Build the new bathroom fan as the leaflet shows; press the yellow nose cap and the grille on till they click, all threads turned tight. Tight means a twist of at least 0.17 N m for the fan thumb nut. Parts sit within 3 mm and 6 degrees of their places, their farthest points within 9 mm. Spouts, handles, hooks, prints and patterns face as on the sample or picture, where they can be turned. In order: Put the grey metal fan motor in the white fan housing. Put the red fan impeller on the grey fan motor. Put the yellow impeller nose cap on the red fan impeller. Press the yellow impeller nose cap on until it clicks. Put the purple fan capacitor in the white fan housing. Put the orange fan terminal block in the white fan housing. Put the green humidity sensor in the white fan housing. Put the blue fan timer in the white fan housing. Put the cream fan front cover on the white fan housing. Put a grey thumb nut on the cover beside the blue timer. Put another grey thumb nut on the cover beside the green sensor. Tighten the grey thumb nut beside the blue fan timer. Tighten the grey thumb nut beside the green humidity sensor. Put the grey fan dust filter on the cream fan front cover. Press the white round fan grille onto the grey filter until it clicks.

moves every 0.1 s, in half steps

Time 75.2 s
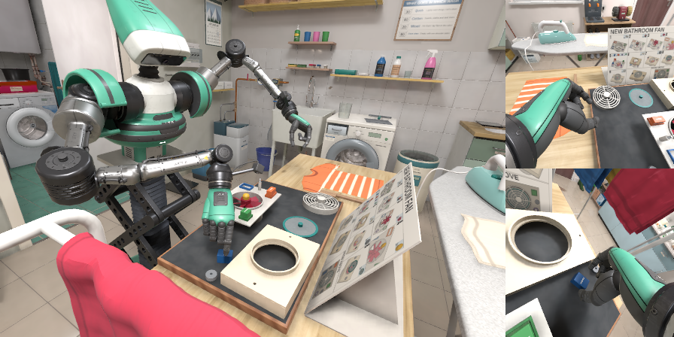C522 R487607380500600501505501400031t515515624i515579626m506544574r490540566l479539559e407559370 L550570494482582445405501532018t515476625i515430626m507457574r490460566l479461560e478487570

R499516498499520503500
hold
hold
R497520499500500500500t500502500i500498499
R496536500500502500500t500507500i500492499
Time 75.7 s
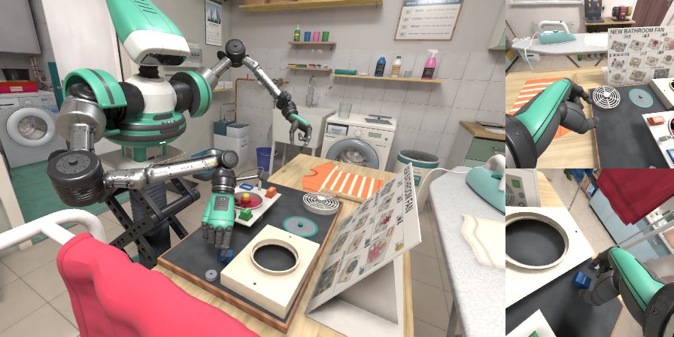C522 R486610380499600500496500400030t515515624i515578626m506544574r490540566l479539559e409561372 L550570494482582445405501532018t515476625i515430626m507457574r490460566l479461560e478487570

R496528502t500512500i500488500
Rt500511500i500489500
Rt500510500i500489500
Rt500508500i500495500
Rt500499500i500498500
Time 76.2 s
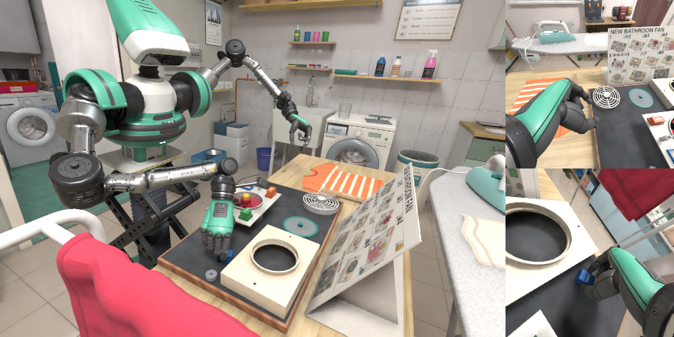C522 R486614380499600500495500400011t515528625i515565626m506544574r490540566l479539559e409563373 L550570494482582445405501532018t515476625i515430626m507457574r490460566l479461560e478487570

Rt500503499i501495499m500500499
Rt501509497i502489496m500500497r500500497l500500498
Rt501515496i502485495l501500497
R500494500500498500500m500500497
R500468500500488500500t502516496i502486496m500500497r500500497l501501497
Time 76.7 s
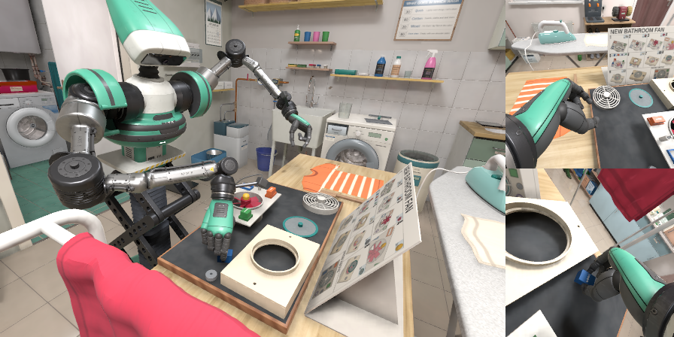C522 R486614380499600500496500400010t515528624i515563625m506544571r490540563l479539557e409562373 L550570494482582445405501532018t515476625i515430626m507457574r490460566l479461560e478487570

R501440502499476498500m500500497e486468478
R500428509500460500500m500500497r500500497l500500498
R502428520500448500500t501515496m500500497r500500497l500500498
R504432532500442500500
R506440544500442500500i502485495m500500497r499501497l500501498
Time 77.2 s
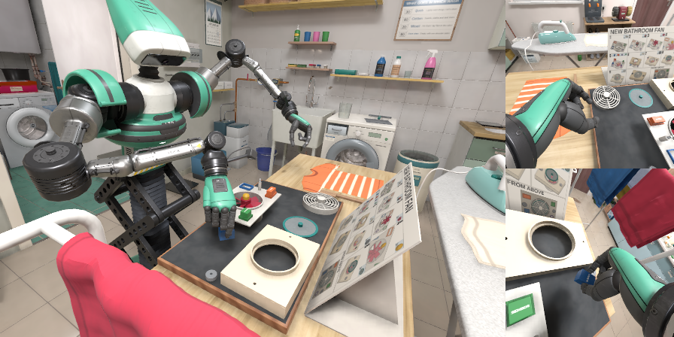C522 R487596384499600500534500406010t515529624i516563625m506544567r491540559l479540553e403554367 L550570494482582445405501532018t515476625i515430626m507457574r490460566l479461560e478487570

R509448554500442500500
R510458563500442500500m500500497l500501498
R510468568500442500500e500482496
R512474571500442500500m500501498r500501499l500501499
R513480573502442499500
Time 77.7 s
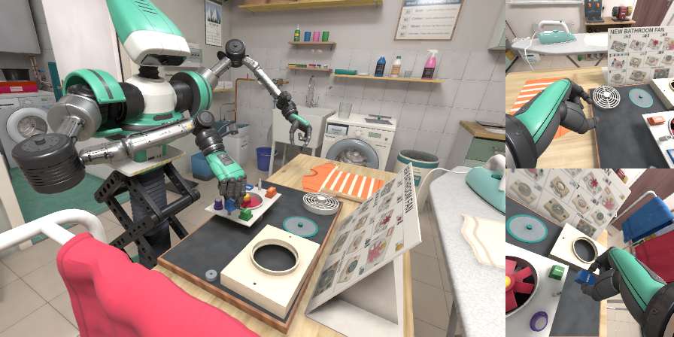C522 R490585401500600499579500438010t515529624i515563625m507544563r490541557l478541551e402549365 L550570494482582445405501532018t515476625i515430626m507457574r490460566l479461560e478487570

R511486574503442501500
R511488574501442502500t502515496r500502499
R512490576500442500500
R512494576502442499500
R513496573502444499500e523496508
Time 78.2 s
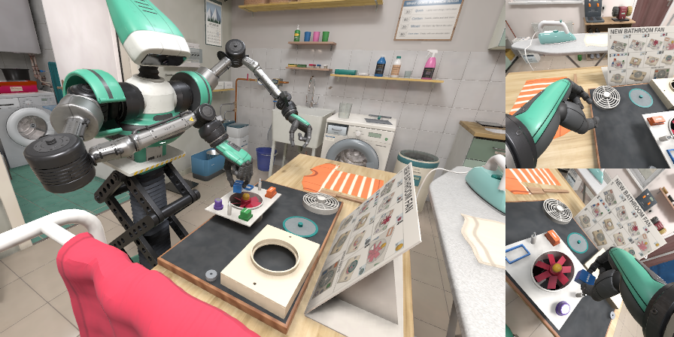C522 R493582421500600499599500489010t515529624i515563625m507545563r490543556l478542551e407550367 L550570494482582445405501532018t515476625i515430626m507457574r490460566l479461560e478487570

R513494573502444499500
R512494576500442500500
R512496576500442500500
R512500576502442499500
R511506574502442499500
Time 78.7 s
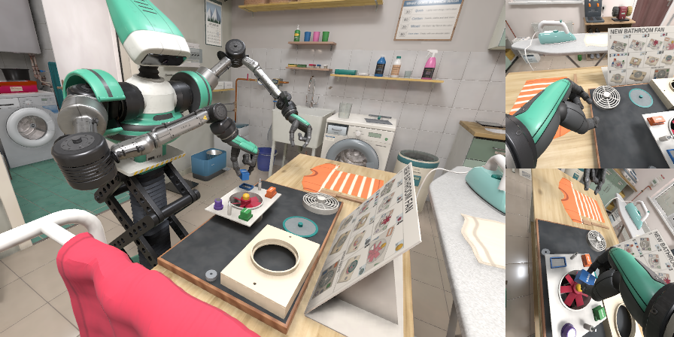C522 R497582442500600499591500542010t515529624i515563625m507545563r490543556l478542551e417550372 L550570494482582445405501532018t515476625i515430626m507457574r490460566l479461560e478487570

R510512572500442500500
R511526565500442500500
R510542556500444500500
R506558536500450500500
R502560515502460499500
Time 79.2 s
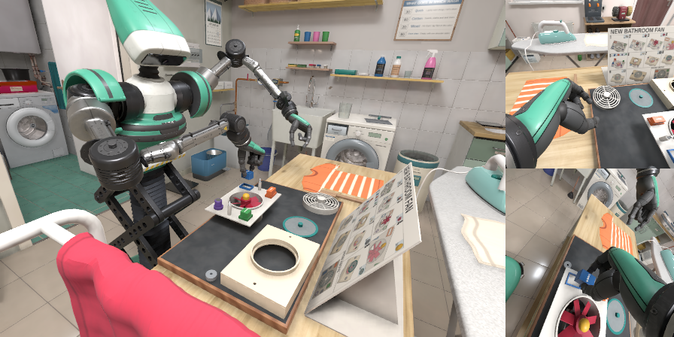C522 R499591458500600499557501582010t515529624i515563625m507545563r490543556l478542551e427555380 L550570494482582445405501532018t515476625i515430626m507457574r490460566l479461560e478487570

R499540503502476499500
R498514501
hold
hold
hold
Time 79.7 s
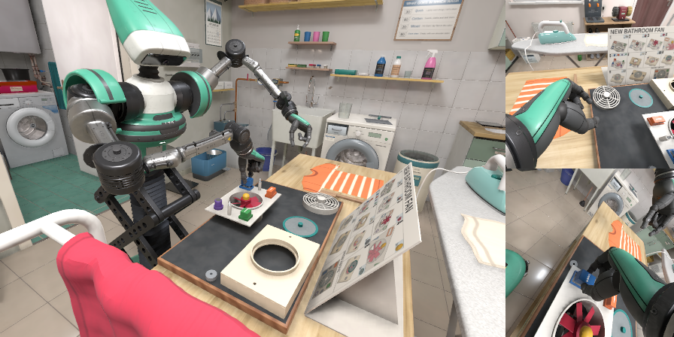C522 R499596459500600500548500588010t515529624i515563625m507545563r490543556l478542551e427558382 L550570494482582445405501532018t515476625i515430626m507457574r490460566l479461560e478487570

R498502501
R496506502498502501500
R496510502
R499510503
R500512500
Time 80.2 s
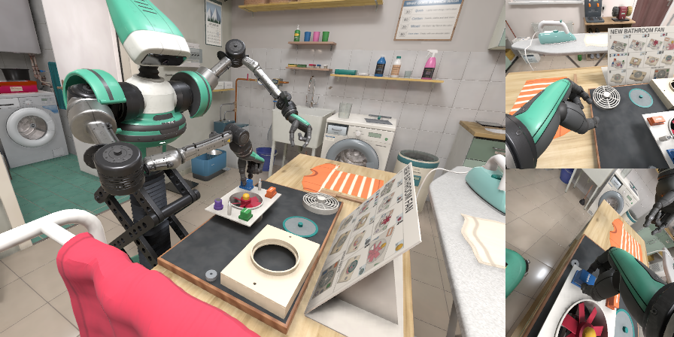C522 R499598459500600499549501587010t515529624i515563625m507545563r490543556l478542551e427558382 L550570494482582445405501532018t515476625i515430626m507457574r490460566l479461560e478487570

R500512500
R500510500
R500504500
Re500494496
hold
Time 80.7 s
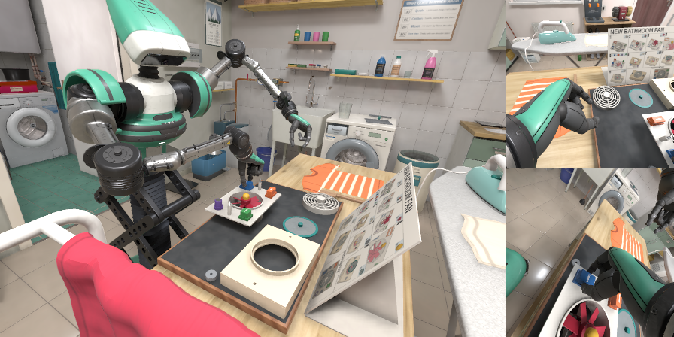C522 R499600459500600499549501587010t515529624i515563625m507545563r490543556l478542551e427558382 L550570494482582445405501532018t515476625i515430626m507457574r490460566l479461560e478487570

hold
Rt500508498i501492498
Rt500501500i500499500
Rt500499500i500501500
R500500500t500498500i500501500
Rt500498500i500502500
Rt500498500i500502500
Rt500495500i500506500m500500502r500499502l500499501
Rt500496500m500498507r500498506l501498505
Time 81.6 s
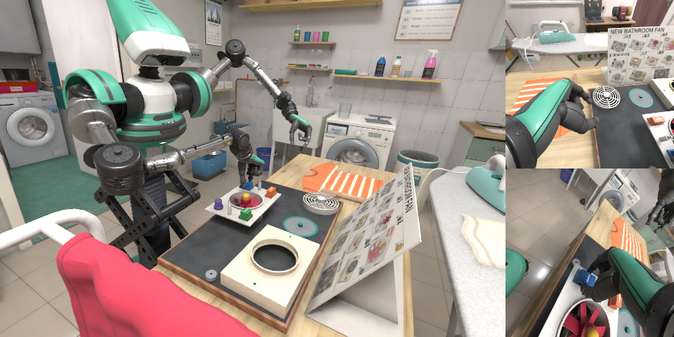C522 R499600459500600499549501587016t515525624i515567625m507545563r490543556l478541551e427558382 L550570494482582445405501532018t515476625i515430626m507457574r490460566l479461560e478487570

Rm500498508r500498504l500499504
Rm500499508r500497504l500499503
Rm500500505r500498504l500500502
Rm500500502
Rm500501502
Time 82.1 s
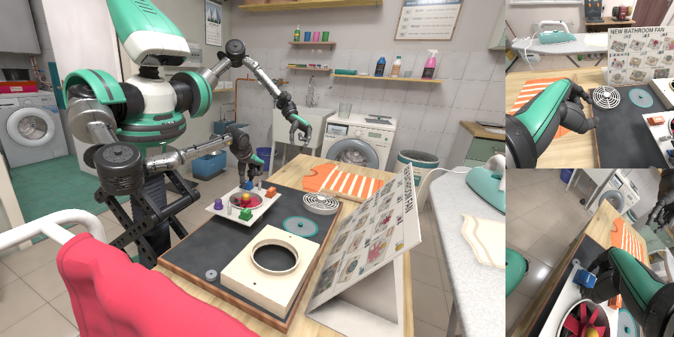C522 R499600459500600499549501587020t515522624i515572625m507543573r490539563l478540556e427558382 L550570494482582445405501532018t515476625i515430626m507457574r490460566l479461560e478487570

Rr500500502l500500502
R500496500
R500490500
R498478496501504497500r500501501l501500501
R499458487501510497500l501499501
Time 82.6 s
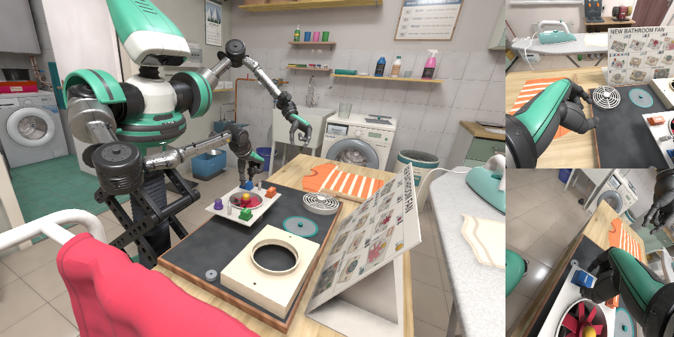C522 R499596458501600500551500586021t515522624i515572625m507544574r490540566l478540558e427557381 L550570494482582445405501532018t515476625i515430626m507457574r490460566l479461560e478487570

R500450468502522495500l501500501
R499462441504538491500l500500501
R502480421505548488500
R503490414504550486500
R503492418502548487500
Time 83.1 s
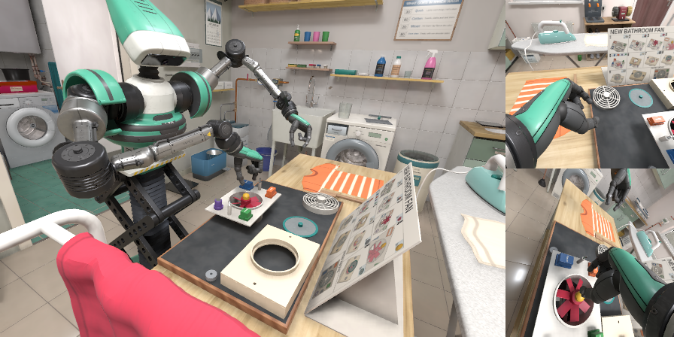C522 R500589440511599500579491560021t515522624i515572625m507544574r490540566l479539560e414555372 L550570494482582445405501532018t515476625i515430626m507457574r490460566l479461560e478487570

R503494427503544489500
R502496446502534492500
R499498473500516496500
hold
hold
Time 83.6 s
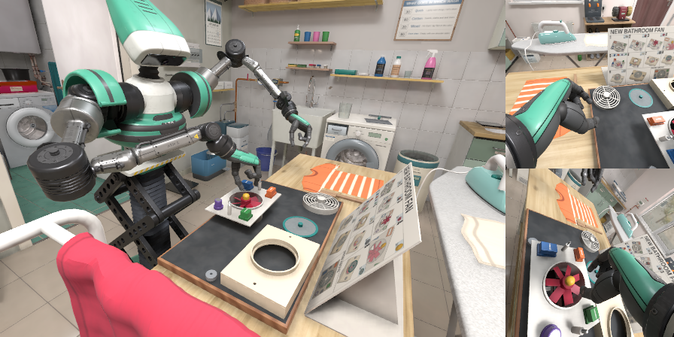C522 R500588431516599499589486543021t515522624i515572625m507544574r490540566l479539560e405555368 L550570494482582445405501532018t515476625i515430626m507457574r490460566l479461560e478487570

hold
Rt500499500i500502500
Rt500493501i501509501m499501507
Rt500481502i503520502m498509531
Rt500472500i506528500m497539548
Rt500473497i506521498m500559541
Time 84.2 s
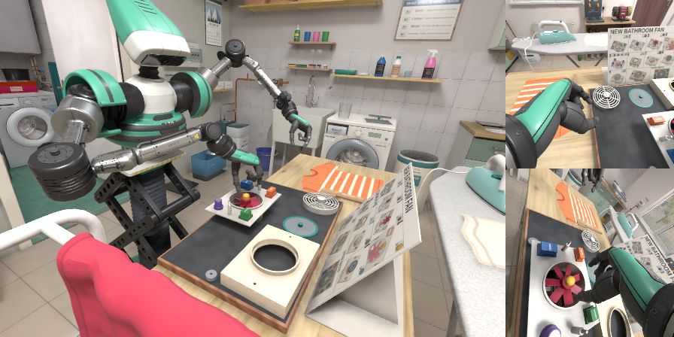C522 R500588431516599499589486544052t515505626i518591627m505552605r490540566l479539560e406555368 L550570494482582445405501532018t515476625i515430626m507457574r490460566l479461560e478487570

Ri506515497m501548520
Rm502529503
Rm501511500
Rm501506500
hold
